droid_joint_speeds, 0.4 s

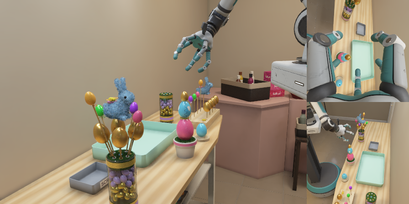R joints 58 18 116 51 65 -24, 444 -275 427, 55 46 -70, 49 -85 -19, 113, tips 0 -69 147, 60 -19 147, 37 50 147, -37 50 147, -60 -19 147. Torso joints 827. Base. Camera 462 848 507, 12 -97 -22, -99 -11 -4

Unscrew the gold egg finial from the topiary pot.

[-0.40, -0.03, -0.14, -0.71, -0.23, 0.79, 0.48, 0.000, 0.027, 0.000, -0.032, 0.009, 0.000, -0.020, -0.027, 0.000, 0.020, -0.027, 0.000, 0.032, 0.009, 0.000, 0.000, 0.000, 0.000, 0.000]
